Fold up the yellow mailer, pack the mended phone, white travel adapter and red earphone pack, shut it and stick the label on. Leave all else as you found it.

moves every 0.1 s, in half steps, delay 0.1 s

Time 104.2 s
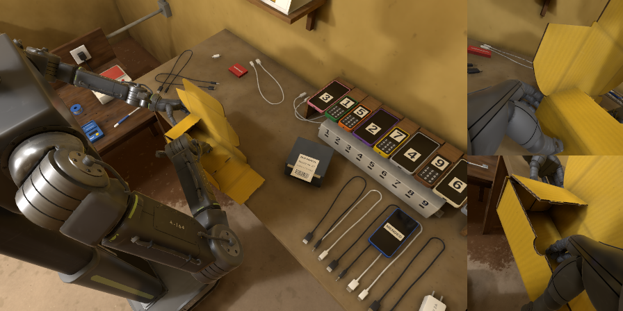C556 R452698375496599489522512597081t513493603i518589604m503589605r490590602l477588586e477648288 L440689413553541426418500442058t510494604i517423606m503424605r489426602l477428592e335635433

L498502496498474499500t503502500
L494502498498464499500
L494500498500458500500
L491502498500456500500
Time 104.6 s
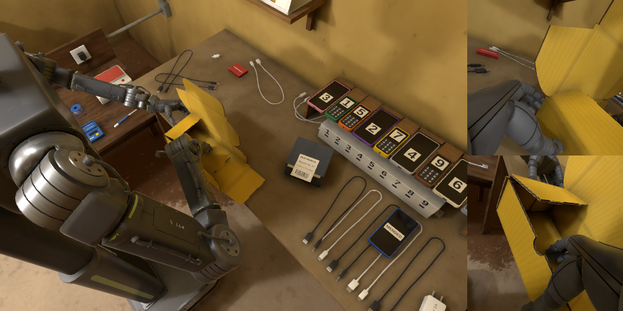C556 R452698375496599489522512597081t513493603i518589604m503589605r490590602l477588586e477648288 L439689414561541432426500433058t508494604i517423605m503424606r489427602l477428592e329639425

L491502498500458500500t504502501
L496504499500466500500
Lt506504501m500498500r500497500l500495499
R497530495m505500503 L504504498t507506500r500496500
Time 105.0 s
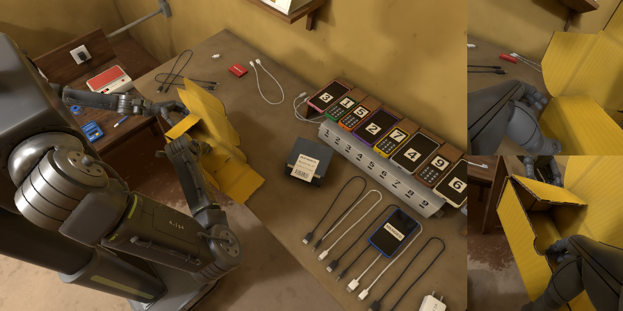C556 R452697375496599489522512597081t513493603i518589604m503590605r490590602l477588586e477648288 L437689414573541445440500420056t507493604i517424606m503426605r489427602l477428592e323645413

Lt508507500
Lt508507500i500499500
Lt509508500l499499500
Lt510508500
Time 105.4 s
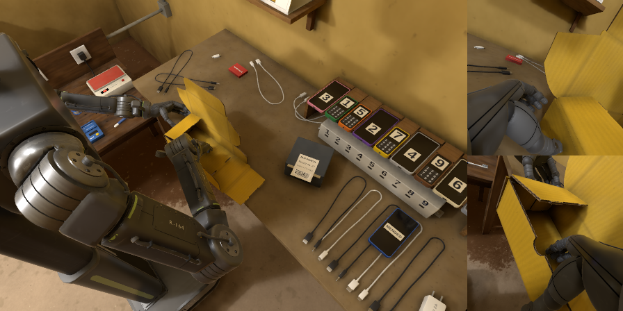C556 R452697375496599489522512597081t513493603i518589604m503589605r490590602l477588586e477648288 L437689415574541448442501418058t509494604i517423606m503424605r489423602l477423591e323645411

Lt510509500
Rm506501503 Lt510506500r500501500l500501500
L505498491507494498500t505498500i500504500m500505500r500506500l500506501
L500494487518486497500t504497500
L494490482529478493500t504497500i500504500m500505500r500505500
Rt501500500 L491490482538472492500i500504500m500503500
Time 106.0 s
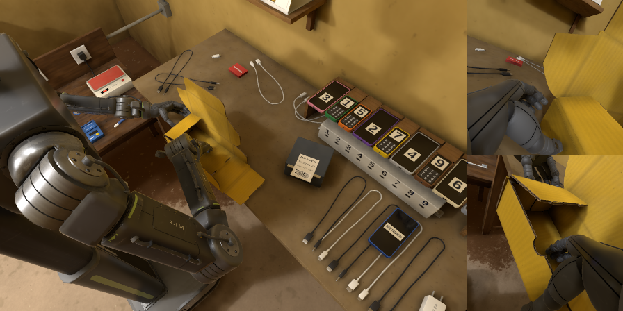C556 R452697375496599489522512597081t513493603i518589604m503589605r490590602l477588586e477648288 L437689414576543450443504418053t508493604i517426606m503427606r489427602l477427591e322646408

L493490484540478492500t505496501i500502500
L497492487543490489500t506490500i500506500m500504499
L503492490543504489500t507504501i500501500m500501500
Rm506501502 L506492492544514488500t509507501m500499500
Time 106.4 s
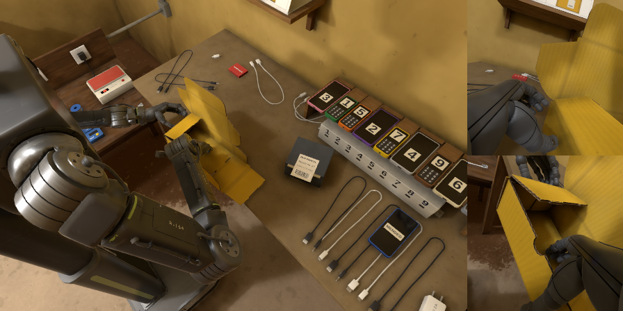C556 R452697375496599489522512597081t514493603i518589604m503590606r490590602l477588586e477648288 L435686412582548469452527416041t506485604i517431606m503432605r489429602l477428592e321652387

Rt499500500 L506492492543518489500t510509501
L508492491544520488500t511509501m500499500
Rm506501502 L506492490542522488500t512509501
L506492487539526488500t513509501e509504505
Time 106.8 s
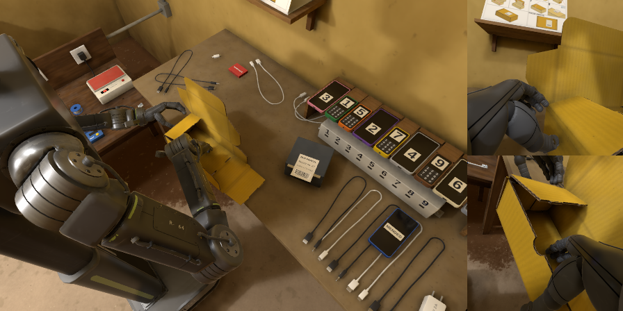C556 R452697375496599489522512597081t513493603i518589604m503590605r490590602l477588586e477648288 L435685411582550473447549430045t508487604i517430606m503430605r489429602l477428592e322653385

L507494488536530488500t513509500
L507496488533534489500t514509500
L509496486532536490500t515508500
L509496486532538490500
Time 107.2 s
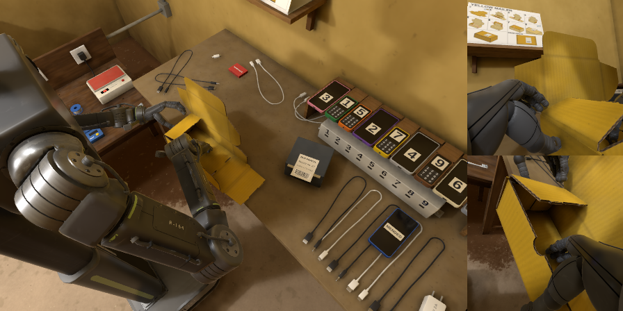C556 R452697375496599489522512597081t513493603i518589604m503590605r490590602l477588586e477647288 L436683410581551471442563448049t509491604i517430606m503430605r489429602l477428592e322653388

L509498486532538490500t514504500
L507498485530538489500t514502500
L506500487529538490500t513500500
Rm506502501 L504498485529538490500t512498500
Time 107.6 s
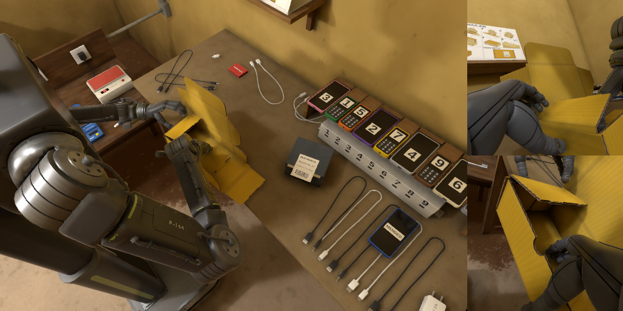C556 R452697375496599489522512597081t513493603i518589604m503590605r490590602l477588586e477647288 L436683408577553464437573473054t513496604i517430606m503430605r489429602l477428592e324652397

L504498485529538490500t511497500
L503500487529538490500t510495500
L503500487530538492500t508494500
L502500486530538492500t507493500
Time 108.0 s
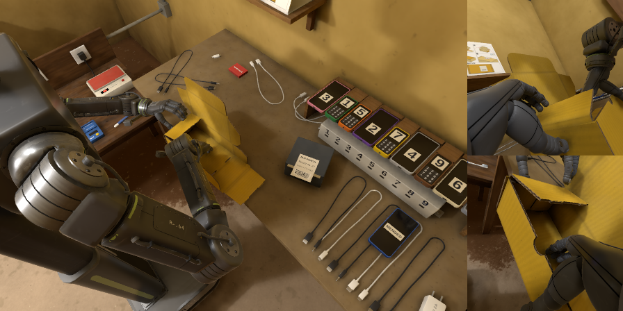C556 R452698375496599488522512597081t513493603i518589604m503590604r490590602l477588586e477648288 L436682405571556457439579502054t517497605i517430606m503430605r489429602l477428592e328650406

Rm506501503 L504502485531534500500t505492500
L509502486531528513500t504492500
L510504488532522524500t503491500
L512504489533516533500e512458573
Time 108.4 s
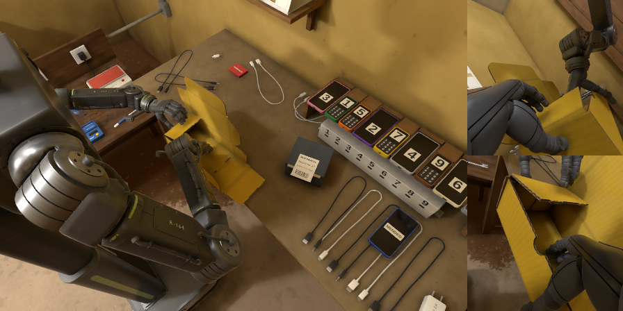C556 R452698375496599488522512597081t513493603i518589604m503590604r490590602l477588586e477648288 L436682403563563455441577524053t517495604i517430606m503430605r489429602l477428592e330648413

L512506489533512535500t502490500e517452577
L513506490533512535500t502490499e524450577
L513508490533510535500t498491500i500503500m500502500r500506500l500505500
L513508490533510535500t498491500i500504500l500506500
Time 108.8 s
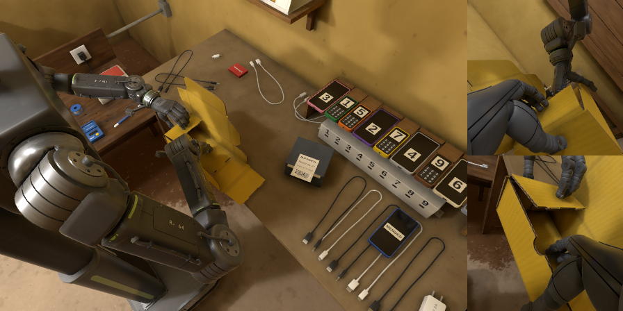C556 R452698375496599488522512597081t513493603i518589604m503590605r490590602l477588586e477648288 L437684402547580463432559542051t516493604i517430606m503430605r489429602l477428592e332641425

Rm506501503 L511510491533510535500t498492500
L512510492533510535500
L511512493533510535500
L512514495533510535500
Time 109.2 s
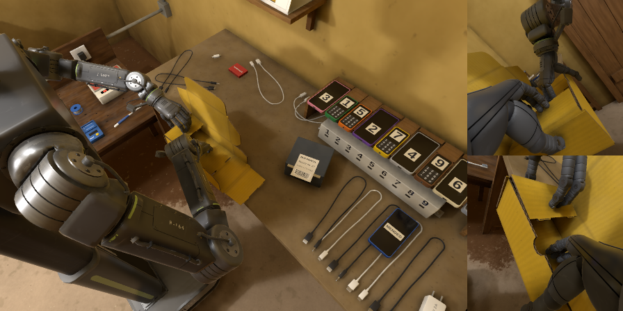C556 R452697375496599488522512597081t513493603i518589604m503590605r490590602l477588586e477648288 L437685400528593476425537556047t513493604i517434606m503432605r489435602l477434592e339635435

L511514496534510537500t501494500i500499500
L511516496534510537500t501496500i500498500
Rt499500500 L510512498527508530500t501497500m500499500
L508508499517506520500t501498500i500498500
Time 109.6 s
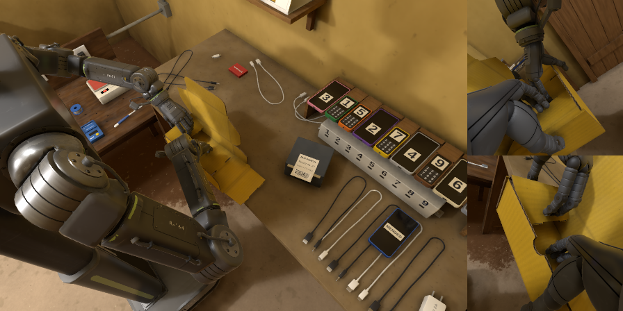C556 R452697375496599489522512597081t513493603i518589604m503590605r490590602l477588586e477648288 L437688400506600495425508565048t514493604i517433606m503432605r489435602l477434592e349636437

Lt500498500
L503504503
Lt498497500
Lt499495500i500501500m500501500
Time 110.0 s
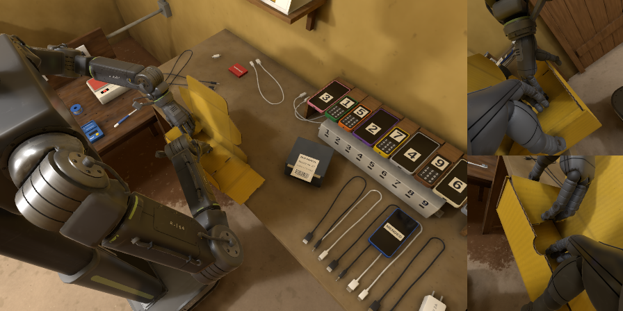C556 R452697375496599489522512597081t513493603i518589604m504590605r490590602l477588586e477648288 L438688400500600500426500567050t514494604i517431606m503431605r489435602l477434592e352636437

Lt499494500
Rm505500503 Lt499493500i500502500m500502500r500501500l500501500
hold
Lt499494500
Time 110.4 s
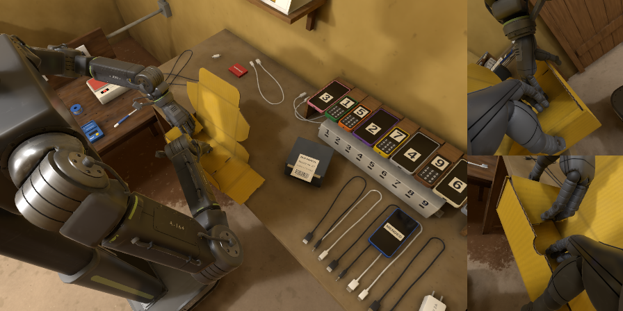C556 R452697375496599489522512597081t513493603i518589604m504590605r490590602l477588586e477648288 L438688400500600500426500567049t514493604i517432606m503431605r489435602l477434592e352636437

Lt499496500i501500500
Lm500501500
Lt499497500i500499500
hold
Lt499497500
hold
Lt499496500i500501500
Rm505500502 Lt499495500
hold
hold
Lt499496500
hold
hold
Lt499497500i500499500
hold
Rm505499502
Lt499495500i500501500
Rm505499503 Lt499494500
hold
hold
Lt499495500
Lt499496500
hold
Rm504498503 Lt499497500
hold
Li500499500
hold
Lt499496500i500500499
Lt499495500i500501500
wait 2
Lt499496500
hold
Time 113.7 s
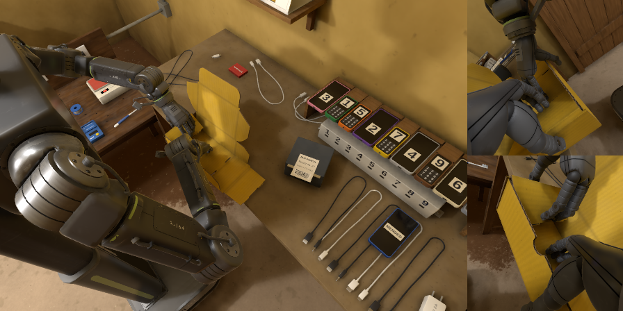C556 R452697375496599489522512597081t513493603i518589604m503590605r490590602l477588586e477648288 L438688400500600500426500567050t514494604i518432606m503431605r489436602l477434592e352636437

Lt499497500i500499500
hold
hold
Lt499496500
Lt499495500i500501500
Lt499494500
Rm505497504
Lt499495500
hold
Lt499496500
hold
Rm505498503 Lt499497500
hold
Rm505498502
hold
Lt500496500
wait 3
L500498506491496489500
Rm505497503 L499494507480492478500
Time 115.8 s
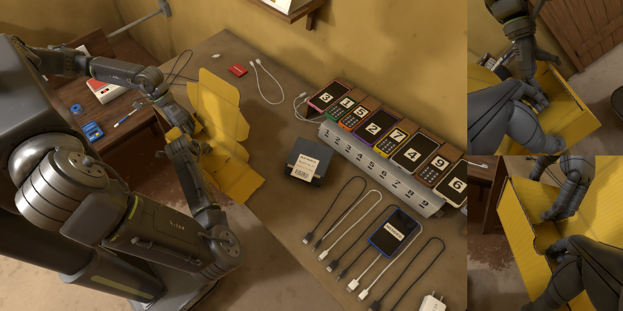C556 R452697375496599489522512597081t513493603i518589604m503590605r490590602l477588586e477648288 L438688400500600500426500567049t514494604i518432606m503431605r489436602l477434592e352636437

L497492510470490470500t499496500
L495490512467488465500t499495500
L494490513467488465500
L496490515466488463500t500496500
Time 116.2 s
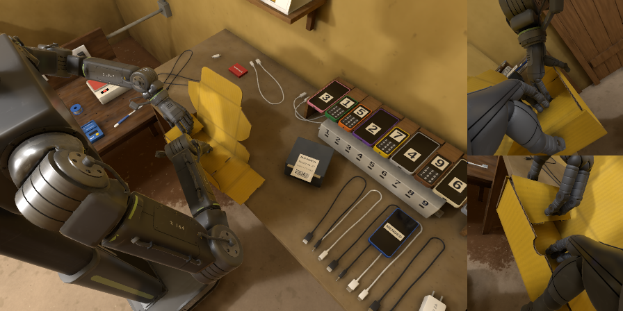C556 R452697375496599489522512597081t513493603i518589604m503590605r490590602l477588586e477648288 L437686400516598486424521562049t513494604i518432606m503431605r489436602l477435592e345635437

L496490515467486465500i500499500
L494492516467486465500t501497500
L494494516467486465500t500497500
L494494516466486463500
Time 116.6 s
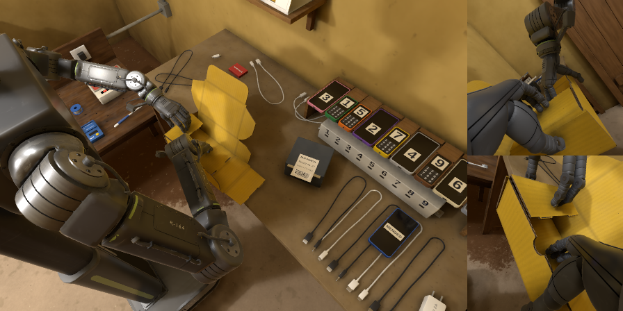C556 R452697375496599489522512597081t513493603i518589604m503590605r490590602l477588586e477648288 L437684401535589470427546551049t513493604i518432606m503431605r489436602l477435592e337635434

L493496515466488463500
L493496515466488463500
L491496514466486463500t499498500
L493496515466484466500
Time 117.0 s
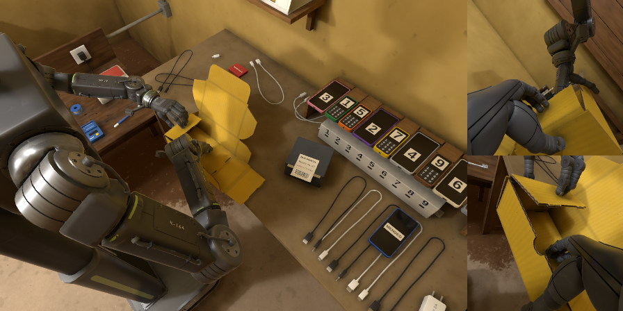C556 R452697375496599489522512597081t513493603i518589604m503590605r490590602l477588586e477648288 L436683403553574458435567536049t513493604i518432606m503432605r489436602l477435592e331642424

L494498513468476476500t499497500i500499500m500498500r500494500l501496500
L498502514468470489500
L501504511473470498500l500496500
L504502508480480502500t500496500l499497500
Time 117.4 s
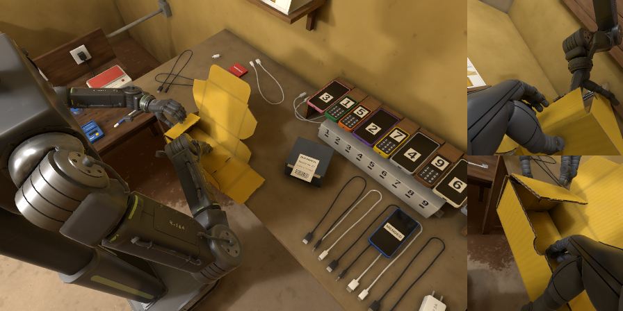C556 R452697375496599489522512597081t513493603i518589604m503590605r490590602l477588586e477648288 L435682405568558455441579512050t512493604i518431606m503430605r489431602l478431592e328648411

hold
L503502503t500496500
hold
Lt500495500
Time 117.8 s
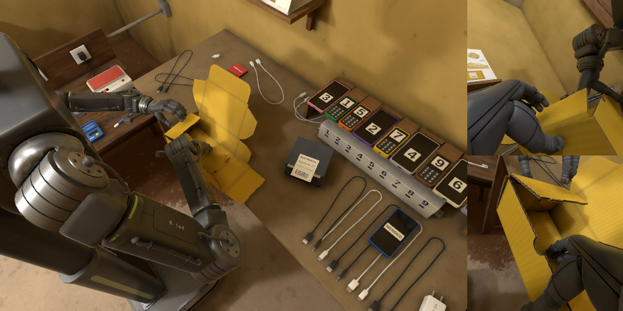C556 R452697375496599489522512597081t513493603i518589604m503590605r490590602l477588586e477648288 L435682405570556455440579506049t512492604i518431606m503430605r489430602l477429592e327649409

R502502501500500500500
Rm505498504
hold
hold
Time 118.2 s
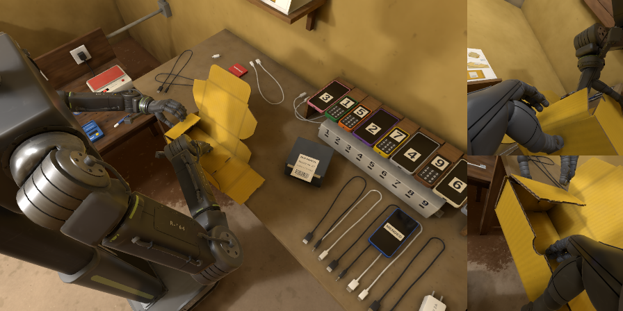C556 R453697376497600491522510597081t513493603i518589604m505588608r490590602l477588586e477648287 L436682406569556455439579506048t512491604i518431606m503430605r489430602l477429592e327649409

Rm503500500 L500500500
Rm502502499
R497514497491498505500 L502500501497496500500t501497500
R491528492483498511500m501501498 L502498501490488502500t501497500
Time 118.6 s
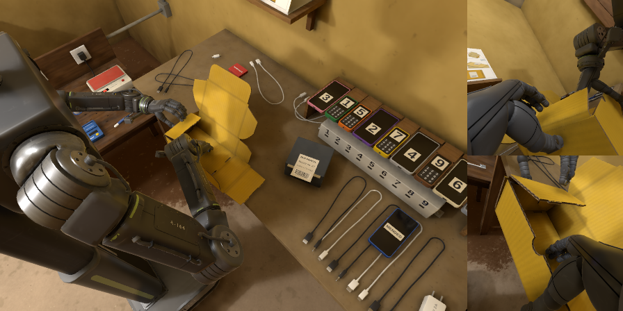C556 R453697376497599489522511597081t513493603i518589604m505589607r490590602l477588586e477648287 L436682406570556455439579506047t512491604i518431606m503430605r489430602l477429592e327649409

R489536491478496513500 L502500504481478505500
R489536491t499501500m501500499 L502502507474470507500
L502504510470464508500
Rm503497504 L504506511470462508500
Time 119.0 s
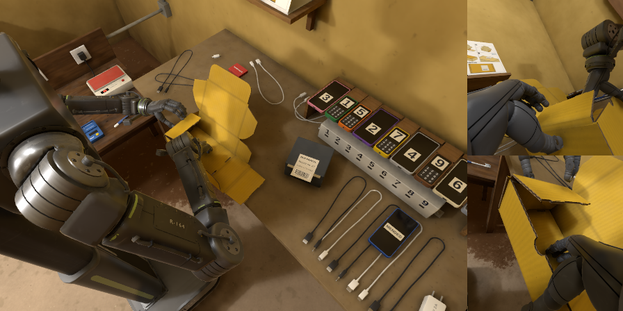C556 R452698375494599486521515597081t513493603i518589604m502592602r490590602l477588586e477647289 L436682407573554458438578492048t511491604i518431606m503430605r489430602l477429592e326649406

Rm504496505 L503506513468462510500t503496500
Rm505495506 L501508511468460510500
L501508511468460510500
Rm505495506 L502508510467460509500t503496500
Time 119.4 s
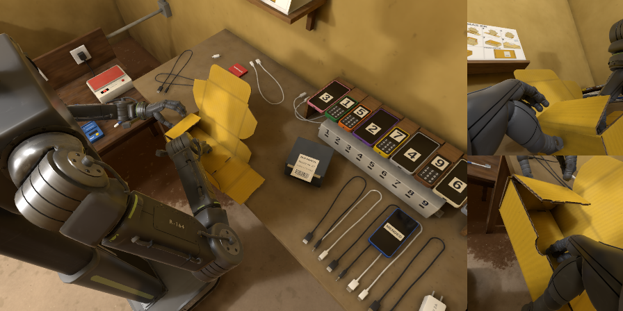C556 R452698375494599486521514597081t512494603i517589604m502592602r490590602l477588586e477648289 L436682409578552465438571466048t511491604i518431606m503430605r489430602l477429592e323651399

Rm506495506 L502508510465462510500t504496500
Rm506494506 L502510510464464509500
Rm506494506 L504510511463466510500
Rm506493506 L505512512460470511500t505495500
